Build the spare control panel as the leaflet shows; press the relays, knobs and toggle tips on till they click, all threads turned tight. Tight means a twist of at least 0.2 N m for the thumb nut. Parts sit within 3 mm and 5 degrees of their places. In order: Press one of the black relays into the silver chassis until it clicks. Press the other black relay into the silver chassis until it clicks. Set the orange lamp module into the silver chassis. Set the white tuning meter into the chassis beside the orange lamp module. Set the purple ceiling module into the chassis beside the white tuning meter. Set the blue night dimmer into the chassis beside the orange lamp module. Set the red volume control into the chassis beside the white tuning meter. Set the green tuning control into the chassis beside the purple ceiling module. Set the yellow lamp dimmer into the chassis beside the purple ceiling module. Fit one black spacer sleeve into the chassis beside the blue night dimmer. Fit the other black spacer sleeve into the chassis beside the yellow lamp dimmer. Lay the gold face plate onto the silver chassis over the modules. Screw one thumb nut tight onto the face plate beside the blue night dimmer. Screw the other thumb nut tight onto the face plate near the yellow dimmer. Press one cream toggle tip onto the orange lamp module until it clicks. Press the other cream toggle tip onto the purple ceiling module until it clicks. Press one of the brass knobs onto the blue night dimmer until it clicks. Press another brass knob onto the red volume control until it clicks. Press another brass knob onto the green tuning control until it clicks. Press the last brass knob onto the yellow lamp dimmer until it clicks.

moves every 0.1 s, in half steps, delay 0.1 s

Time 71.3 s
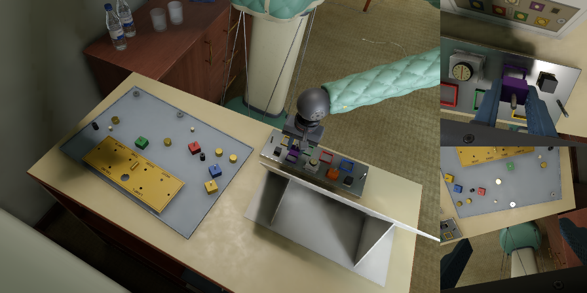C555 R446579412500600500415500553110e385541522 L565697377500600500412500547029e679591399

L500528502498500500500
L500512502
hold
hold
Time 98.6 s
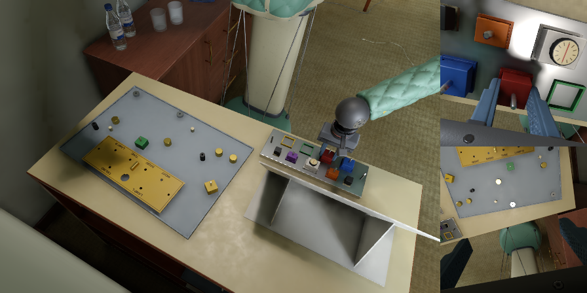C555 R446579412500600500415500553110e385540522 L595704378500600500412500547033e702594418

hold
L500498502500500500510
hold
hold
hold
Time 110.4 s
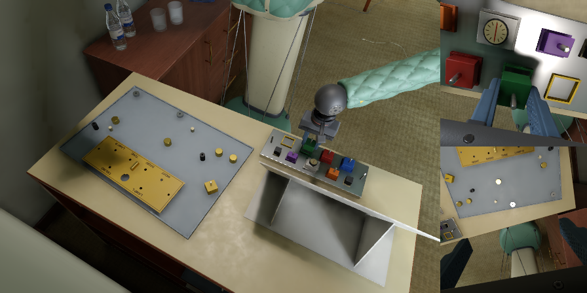C555 R446579412500600500415500553110e385540522 L580700386500600500412500547033e694594411

hold
hold
hold
hold
hold
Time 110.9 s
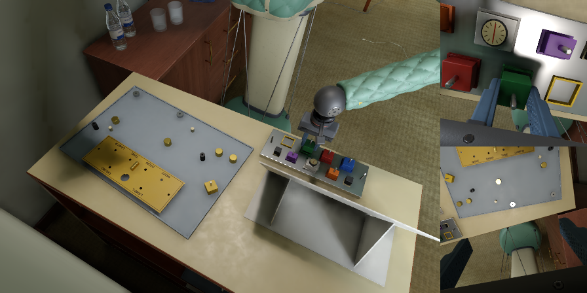C555 R446579412500600500415500553110e385540522 L580701386500600500412500547033e693594410

hold
L497496504
hold
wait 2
L500500502
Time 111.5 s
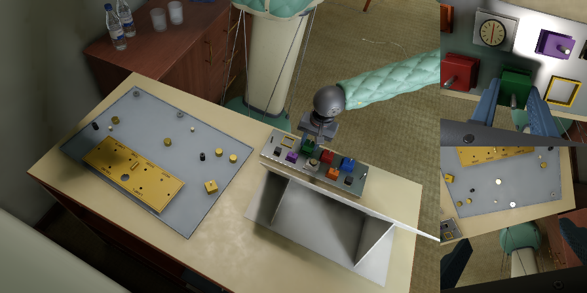C555 R446579412500600500415500553110e385540522 L579701387500600500412500547033e693594410

L498502502
L498502502
L500502502
L499504504
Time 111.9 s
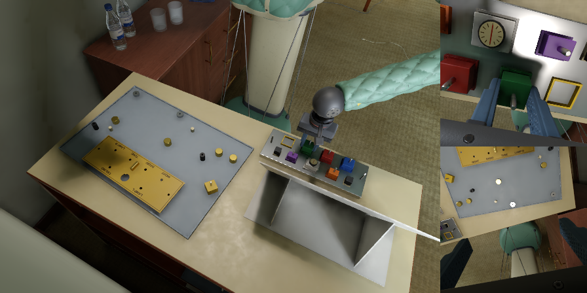C555 R446579412500600500415500553110e385540522 L579702386500600500412500547033e692594409

L499506504
L500506502
L500504502
L499502504
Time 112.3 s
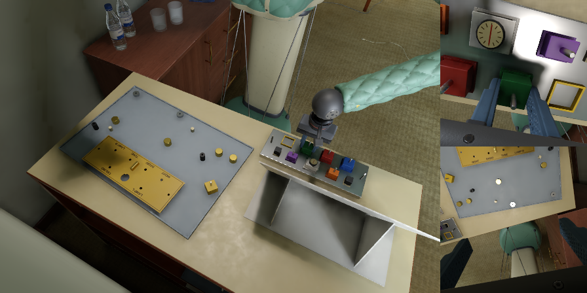C555 R446579412500600500415500553110e385540522 L579704386500600500412500547033e692595409

L499500504
hold
hold
L500500502500500500510
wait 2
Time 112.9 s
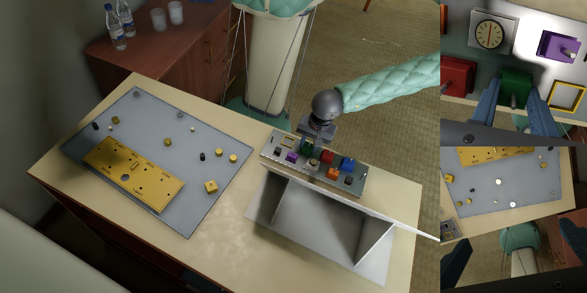C555 R446579412500600500415500553110e385540522 L579704386500600500412500547033e691595409

hold
L499492504
L499480504
L499466504
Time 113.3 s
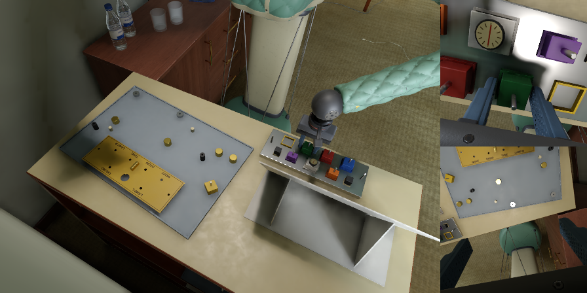C555 R446579412500600500415500553110e385540522 L579704387500600500412500547043e691595409

L497452504
L490446502500500500503
L480450501500502500500
L465458503500504500500
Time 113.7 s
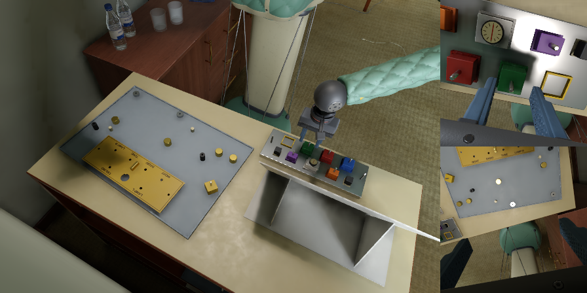C555 R446579412500600500415500553110e385540522 L577694387500600500412500548046e693593410

L453466503500506500500
L443474503500508500500e442488453
L431482504500512500500e427490445
L420488504500516500500
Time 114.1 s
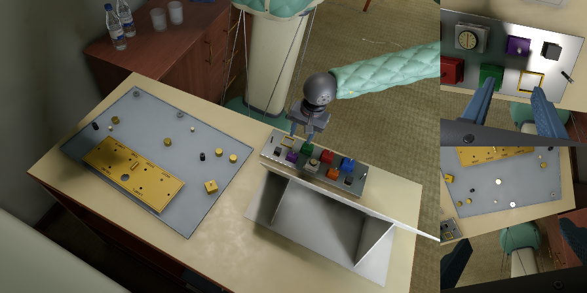C555 R446579412500600500415500553110e385540522 L565688387500600500415500553046e684591402

L410492505500522500500
L409494502500522500500
L413496499500520500500
L418496494500520500500e406500451
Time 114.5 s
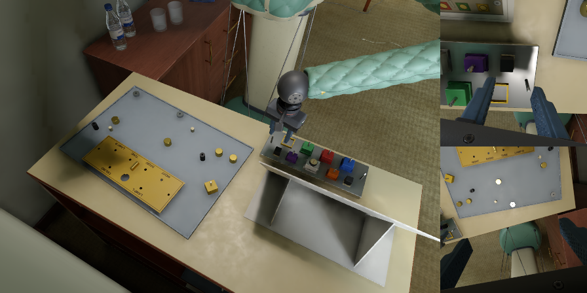C555 R446579412500600500415500553110e385539522 L547688387500600500424500565046e666591391

L425498487498520500500e414494457
L426496481498518500500
L429494475500518500500
L428494467500520502500
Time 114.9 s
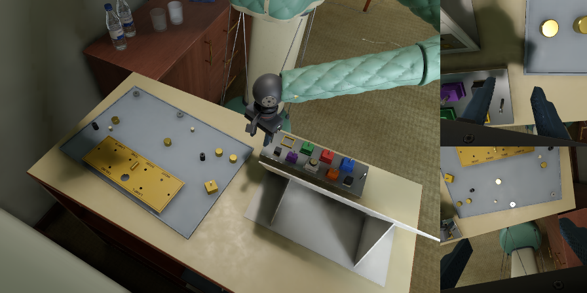C555 R446579412500600500415500553110e385540522 L531688382500600500434500575046e650590384

L433498464500518502500
L434498458500518500500
L436496452498520500500e422502480
L438496444498522500500e424498480
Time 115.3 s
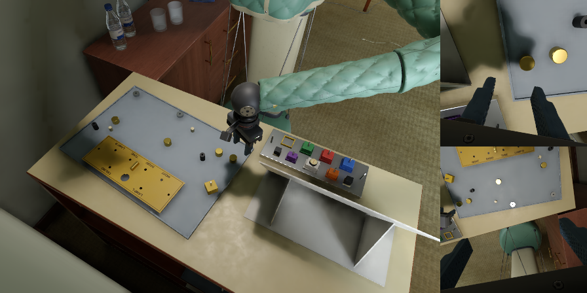C555 R446579412500600500415500553110e385540522 L519688374500600501444500583046e640591381

Re502510486 L435496436498522502500e418504481
L434502429500522500500e417516485
Re502504486 L432496427500518500500e415514487
L445508439498512500500e421518490
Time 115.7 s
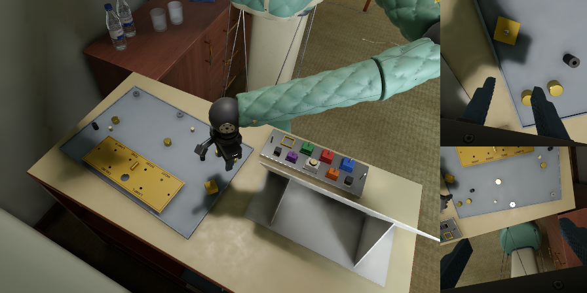C555 R446578412500600500415500553110e385538522 L503688358500600501459499591046e621590377

Re504518486 L455518453e432526494
L467514467498502502500e444518496
L484522483
L495512493
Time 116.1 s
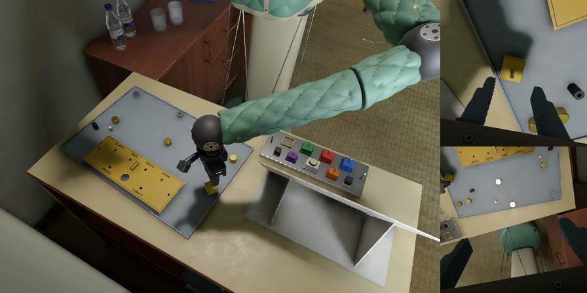C555 R446579412500600500415500553110e385540522 L496692350500600500461500592046e614593376

hold
hold
hold
L500506502
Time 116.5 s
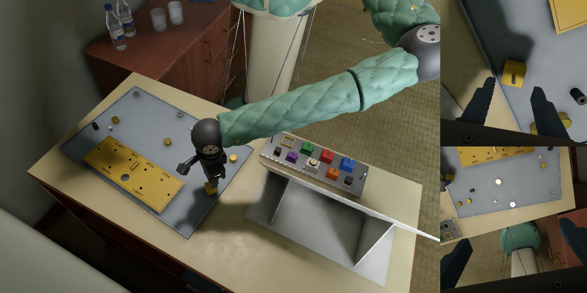C555 R446579412500600500415500553110e385539522 L496693350500600500461500592046e612594376

L500516502
L499534504500502500500
L500544502
L502544502
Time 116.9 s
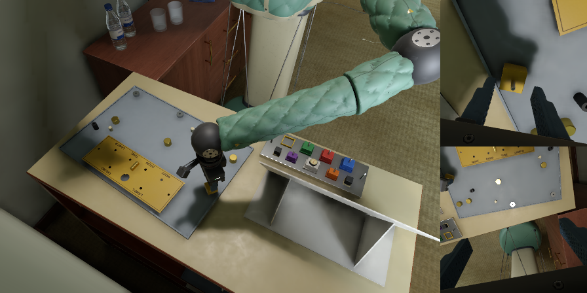C555 R446579412500600500415500553110e385539522 L495700350500600500462500592046e611598376

L502538502
L500524502
L501514504e474512498
L500502502e478506499
